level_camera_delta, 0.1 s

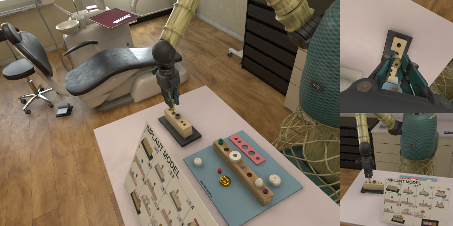R -71 648 805, 1 100 1, 86 -1 51, 19. Base. Camera 794, -8 66 74, 99 12 0

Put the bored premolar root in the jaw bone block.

R500505499500500500491 B500500500
